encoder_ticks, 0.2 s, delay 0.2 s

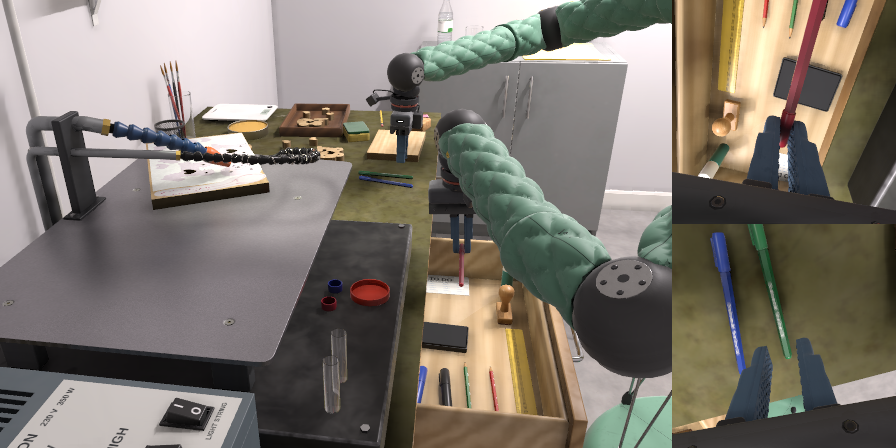R joints 56 57 -69 106 69 -86 52, 725 -343 800, 2 0 -100, -9 -100 0, 22. L joints 55 43 -75 122 67 -95 -16, 581 116 805, -7 0 -100, 100 -1 -7, 9. Torso joints 676. Camera 620 1138 1356, 16 -88 -45, -98 -17 -2
2683,2699,1259,3259,2834,1073,2638,22,2674,2542,1196,3435,2814,964,1864,9,676

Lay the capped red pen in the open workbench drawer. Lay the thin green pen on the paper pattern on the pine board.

2667,2689,1254,3245,2815,1091,2639,22,2618,2464,1143,3414,2722,987,1926,0,676
